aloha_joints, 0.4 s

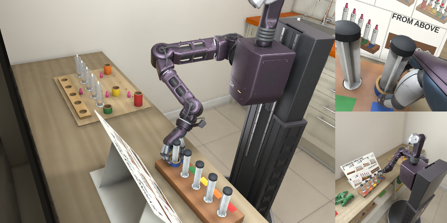R joints 87 8 -117 116 26 -66 136, 404 144 53, -4 43 -90, 100 8 -1, 34, tips 12 16 104, 20 63 105, 5 63 105, -9 36 47, -18 35 43. Torso joints 636. Base. Camera 678 835 765, -26 -78 -56, -96 28 6
[1.513, 0.143, -2.037, 2.028, 0.462, -1.144, 2.376, 0.42, 0.012, 0.016, 0.104, 0.020, 0.063, 0.105, 0.005, 0.063, 0.105, -0.009, 0.036, 0.047, -0.018, 0.035, 0.043, 0.636, 0.000, 0.000, 0.000]

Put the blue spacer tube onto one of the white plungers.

[1.533, 0.148, -2.020, 2.046, 0.488, -1.153, 2.368, 0.59, 0.013, 0.008, 0.105, 0.020, 0.070, 0.105, 0.005, 0.071, 0.105, -0.009, 0.036, 0.048, -0.018, 0.035, 0.044, 0.636, 0.000, 0.000, 0.000]
